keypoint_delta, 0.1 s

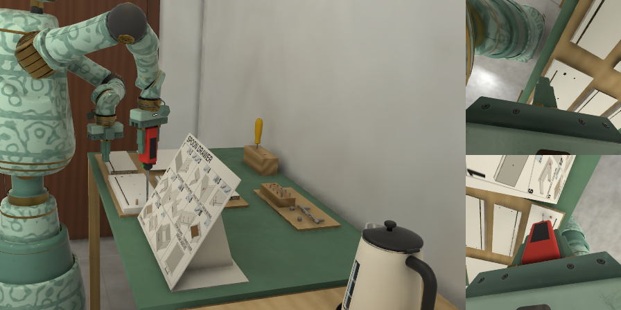R -226 438 1504, -1 100 0, -61 -1 -79, 42. L -399 541 1703, 0 100 0, 84 0 55, 0. Base. Camera 644, 2 28 96, 100 -7 0

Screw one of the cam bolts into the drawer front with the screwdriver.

R501512497493499494504500512 L502500500503501502495501497 B500500500
